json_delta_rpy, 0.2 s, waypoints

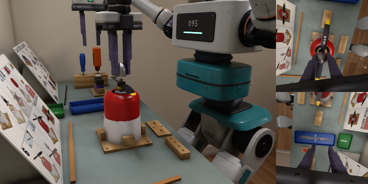R 452 -237 287, 0 0 -100, 99 -14 0, 42. L 451 45 223, 0 0 -100, -99 -17 0, 31. Base. Camera 723 672 360, -45 -85 -28, -89 46 0

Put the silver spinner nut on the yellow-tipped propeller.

{"right": {"position": {"x": 0.0, "y": 0.7, "z": -0.2}, "rotation": {"roll": -0.1, "pitch": -0.1, "yaw": 0.5}}, "left": {"position": {"x": -0.5, "y": 0.1, "z": -3.8}, "rotation": {"roll": -0.3, "pitch": 0.1, "yaw": -0.7}, "grip": 0.00}, "base": {"forward": -0.3, "left": 0.0, "turn_left": 0.0}}
